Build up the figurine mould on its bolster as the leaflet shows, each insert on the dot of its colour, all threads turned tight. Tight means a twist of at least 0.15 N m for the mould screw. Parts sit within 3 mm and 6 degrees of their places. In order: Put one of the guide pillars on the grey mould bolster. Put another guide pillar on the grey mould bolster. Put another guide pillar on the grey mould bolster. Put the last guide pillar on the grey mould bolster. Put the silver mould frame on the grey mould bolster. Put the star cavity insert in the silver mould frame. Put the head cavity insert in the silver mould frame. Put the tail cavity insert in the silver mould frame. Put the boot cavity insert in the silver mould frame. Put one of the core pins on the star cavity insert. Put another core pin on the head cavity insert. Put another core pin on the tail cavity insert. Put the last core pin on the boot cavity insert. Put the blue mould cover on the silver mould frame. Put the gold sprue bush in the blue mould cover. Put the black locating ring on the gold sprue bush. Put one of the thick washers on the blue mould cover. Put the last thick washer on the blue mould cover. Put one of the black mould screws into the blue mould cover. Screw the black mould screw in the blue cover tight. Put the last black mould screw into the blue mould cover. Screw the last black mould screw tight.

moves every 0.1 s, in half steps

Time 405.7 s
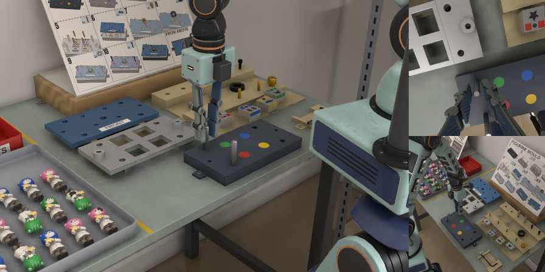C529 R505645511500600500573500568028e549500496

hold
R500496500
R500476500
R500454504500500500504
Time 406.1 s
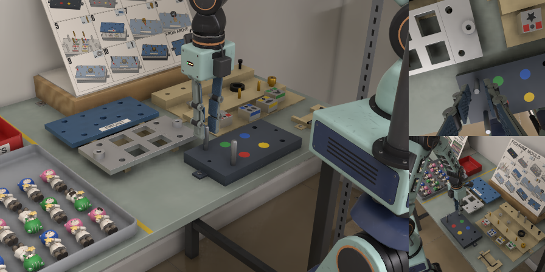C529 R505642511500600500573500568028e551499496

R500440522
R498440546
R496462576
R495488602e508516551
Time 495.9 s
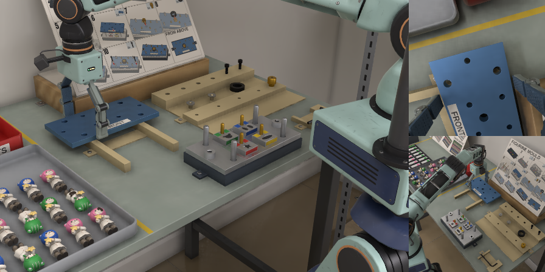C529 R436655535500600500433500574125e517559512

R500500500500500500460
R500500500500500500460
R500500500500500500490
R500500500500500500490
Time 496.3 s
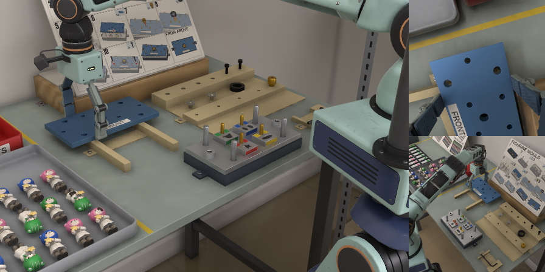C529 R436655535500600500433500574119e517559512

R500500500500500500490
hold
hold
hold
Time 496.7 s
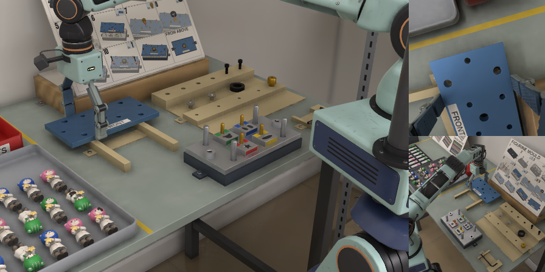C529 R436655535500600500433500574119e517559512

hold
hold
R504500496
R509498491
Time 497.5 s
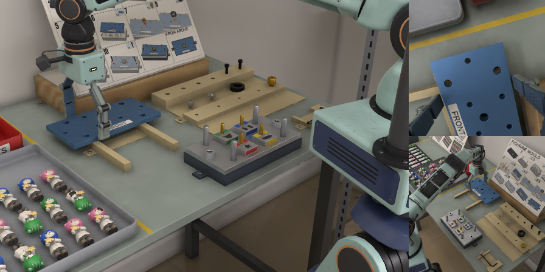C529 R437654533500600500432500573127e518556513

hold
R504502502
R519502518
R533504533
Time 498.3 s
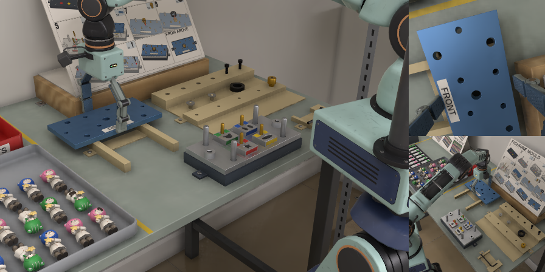C529 R446655542499600501431499573129e524550520

hold
hold
hold
R502504504498502498460
R502504504498502498460
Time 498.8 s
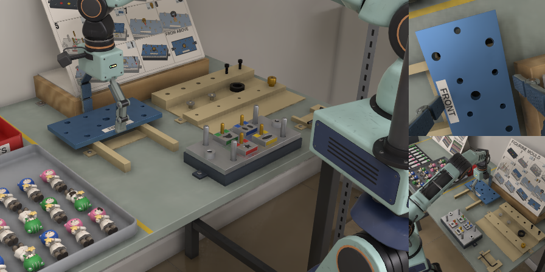C529 R446655542499600501432499573127e524550520

R502506502498502498460
R500506502498500500460
R500506502498500500490
R500506502500500500490
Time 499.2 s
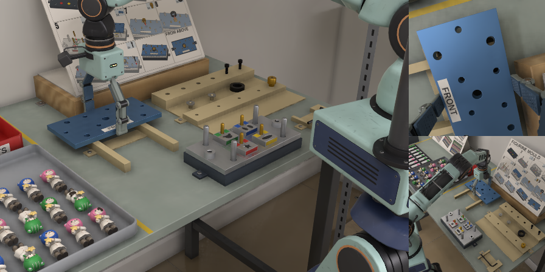C529 R446655542500600500432500574120e524550520

R498506502500500500490
hold
hold
hold
hold
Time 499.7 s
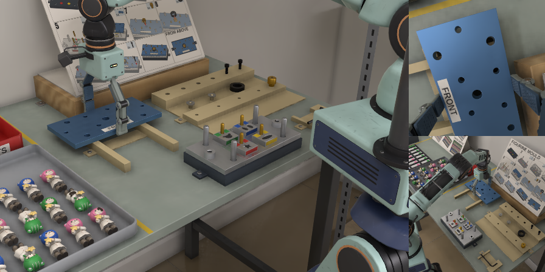C529 R446655542499600500432499574120e524550521

R498490502
R500472502
R510438497
R527414490500500500500
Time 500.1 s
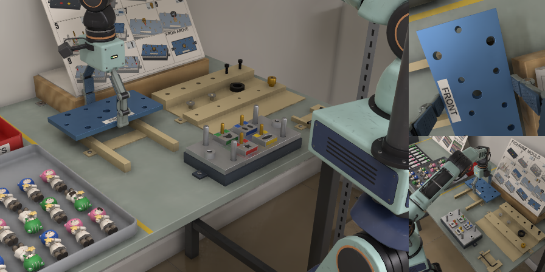C529 R447651542500600500432500574120e526546521

R558422481
R585450471
R601472468
R605480465
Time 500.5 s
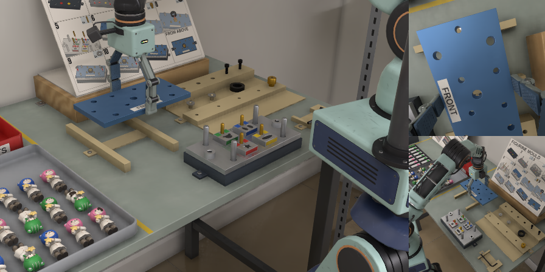C529 R467639536499600501432499573120e539525521

R603482465
R601484465
R603484467
R605484467
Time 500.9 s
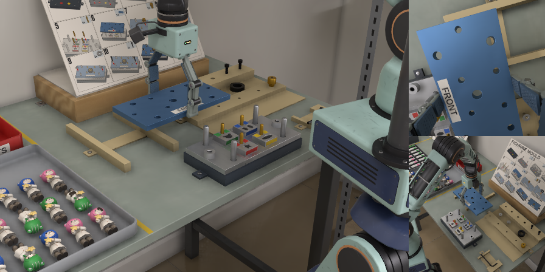C529 R489637528499600501432499573120e553510517

R603484467
R603484465
R603484465
R601486467
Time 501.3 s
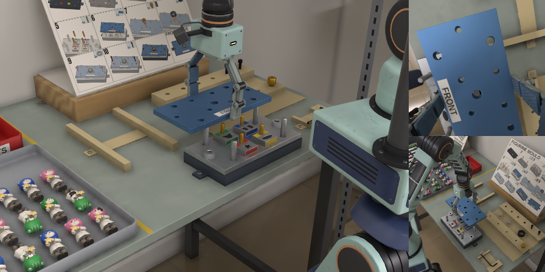C529 R512635521499600501432499573120e566498510

R593490470
R574494476
R545506486
R521516494
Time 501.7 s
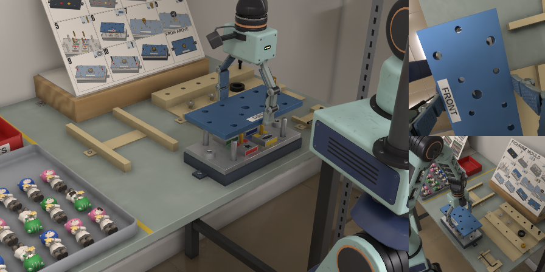C529 R526636517500600500432499573120e574493504

R504512498
hold
hold
R500502500
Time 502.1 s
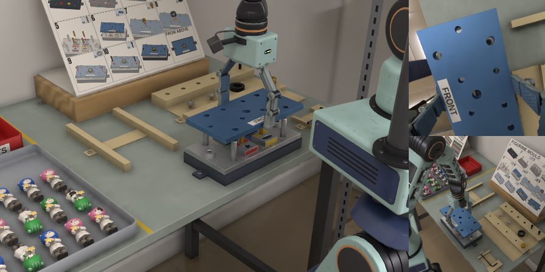C529 R526637517500600500432500573120e573493505

R500510500
R500516498
R500518498
R500520500
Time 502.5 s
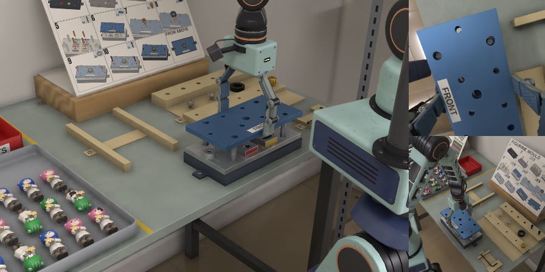C529 R526642517500600500432500573120e569495507

R500520500
R500520500
R502520498
R500514500
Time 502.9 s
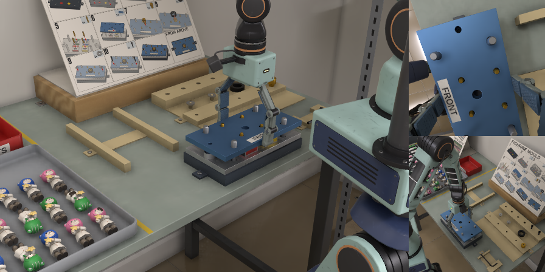C529 R526647517500600500432500573120e565498510

R500508500
R500502500
hold
hold
hold
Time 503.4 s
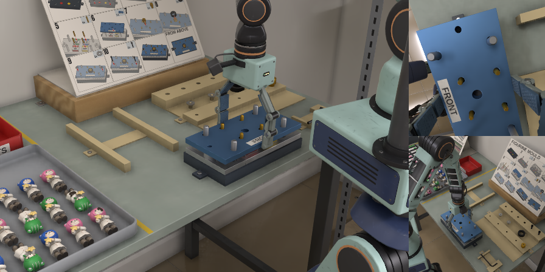C529 R526649517500600500432499573120e563499510

R500502498498502500511
hold
hold
hold
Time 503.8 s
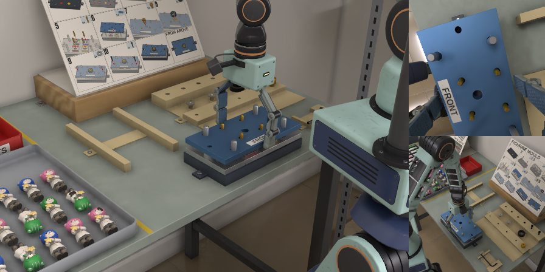C529 R526649516500600500433500574131e563500511

R502496500
R502476500
R500454502
R503430508500504500500
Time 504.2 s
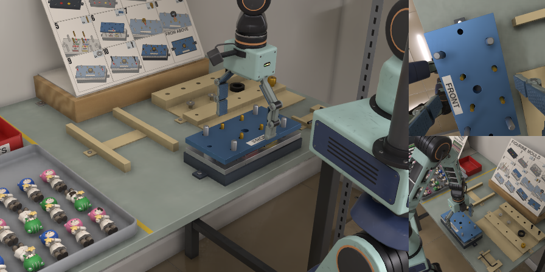C529 R526642517500600500433500574131e568497509

R506422523500512500460
R515438554500526500460
R523466584498542498460
R528492599498550498460
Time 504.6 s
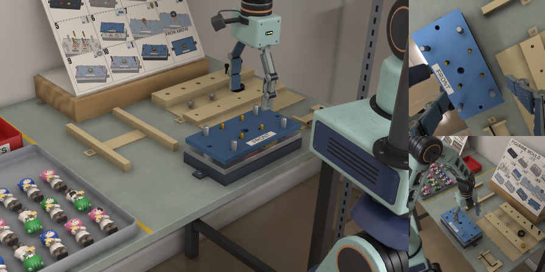C529 R530631530500600500452500588102e578492505

R531508605500552500460
R531514603500552500460
R531516603500554500462
R529516605502552500500
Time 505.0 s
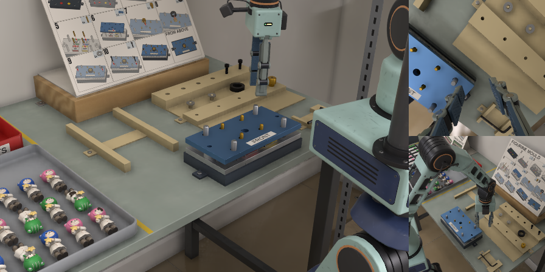C529 R536634553500600499491501600044e580497514

R531514603502552500500
R531514603502554498500
R529514603502552498500
R529514605502552500500
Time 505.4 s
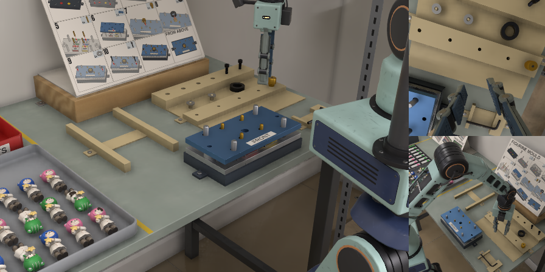C529 R542637576500600499530501595042e580504525

R531514603502552500500e506542547
R532514601502552500500
R528514595502548500500
R523514582502542500500
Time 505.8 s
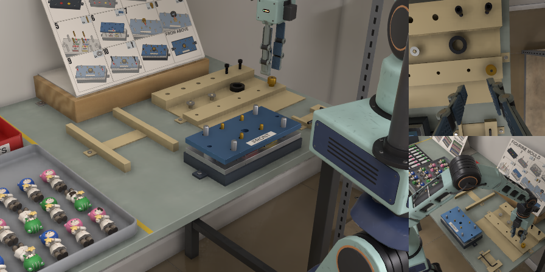C529 R549640597500600499564501577042e580515535

R518516566502534500500
R509522537504520500500
R505524516
R500514504502502500500
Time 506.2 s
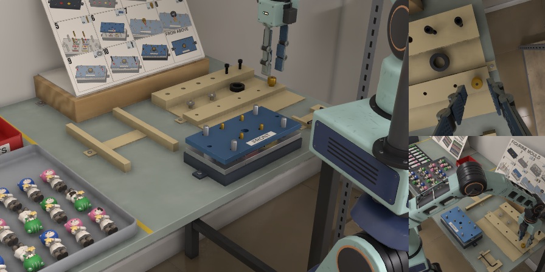C529 R551644604500600500573501568042e580521540

hold
hold
R500502498
R500520500500498498500
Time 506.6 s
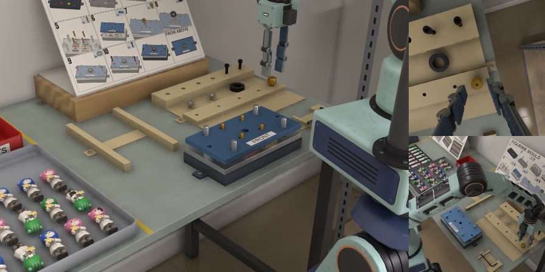C529 R551645604500600500574500568042e579522541

R500536500
R500532500
R500516500
R500504500
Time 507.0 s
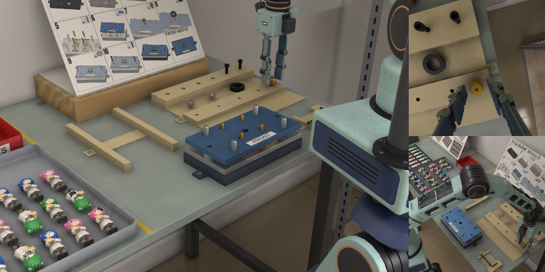C529 R551651605500600500573500568042e578525543

hold
hold
R500500500500500500460
R500500500500500500460
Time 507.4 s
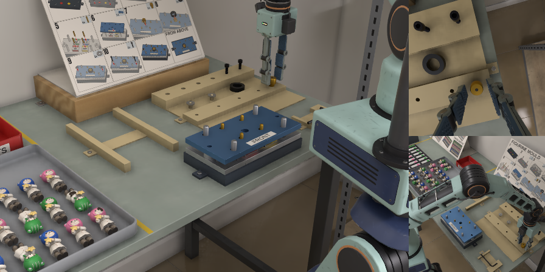C529 R551651605500600500573500568036e578525543

R500500500500500500460
hold
hold
hold
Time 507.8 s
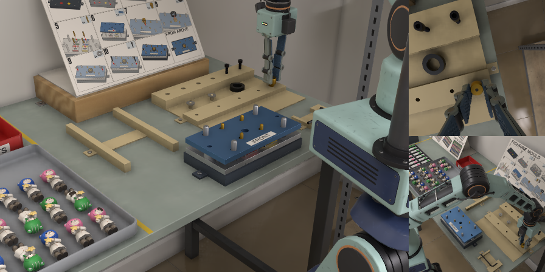C529 R551651605500600500573500568023e578525543

hold
hold
R500474500
R498448496
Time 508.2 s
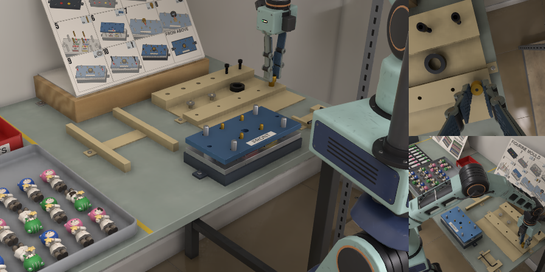C529 R551647605500600500573500568023e578524542

R492440473
R485450444
R477462422
R472472407
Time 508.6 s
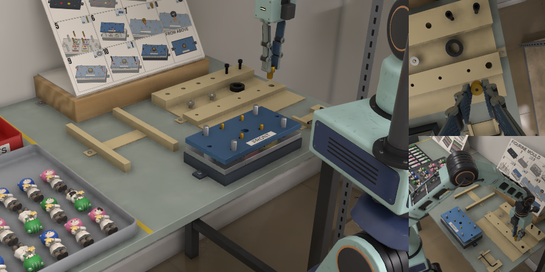C529 R547637591500600501573499568023e578512533

R472480401
R472480401498500502500
R472478403
R470478401
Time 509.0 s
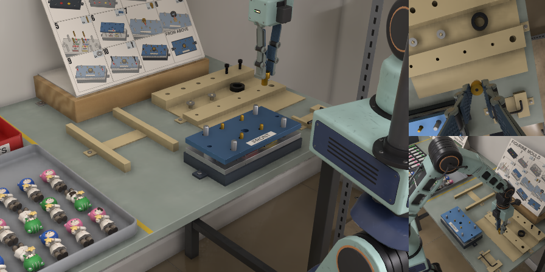C529 R542633572499600501573500568023e576501520

R470480401
R472480399
R472480403
R472478401
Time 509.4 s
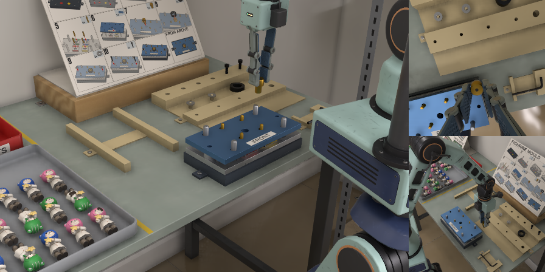C529 R535628548500600501573500568023e575493506

R470478399
R470480401
R470484401
R474492407
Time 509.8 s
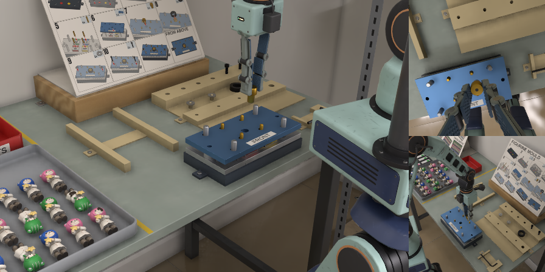C529 R530625528500600501573499568023e575488493

R480516428
R486540453
R492546475
R497534492
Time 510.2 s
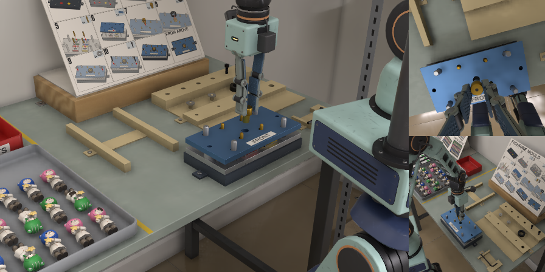C529 R526632517500600500573500568023e571489493

R500516500
hold
hold
hold
R500506500
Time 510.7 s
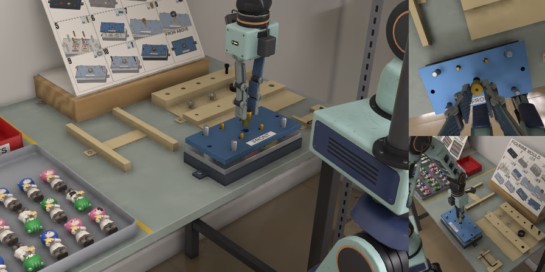C529 R527633517500600500573500568023e569490494

R498514502
R498520502
R500522500
R500522500
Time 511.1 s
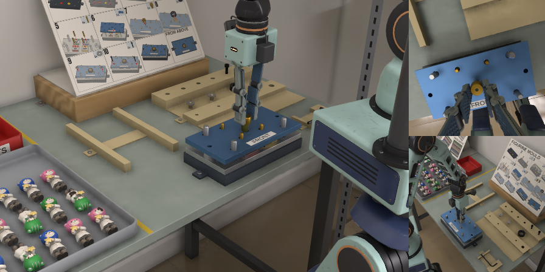C529 R526637517500600500573500568023e566492497

R500522500
R500518500
R500514500
R500508500
